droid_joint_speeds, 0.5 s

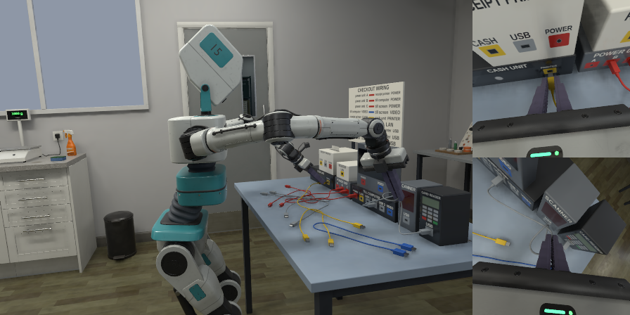R joints 103 35 -110 56 -74 58 -27, 710 -290 133, 43 15 -89, 67 -71 21, 3. L joints 102 56 -124 105 -141 49 87, 617 337 44, 70 12 -70, 17 -98 0, 15. Torso joints 323. Base. Camera 192 -1325 444, -1 99 -15, 100 0 -5

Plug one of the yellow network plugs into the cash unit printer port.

[0.00, -0.01, 0.00, -0.01, 0.00, 0.00, -0.01, 1.00, -0.03, -0.08, 0.02, -0.17, 0.08, -0.08, -0.08, 1.00, 0.000, 0.000, 0.000, 0.000]
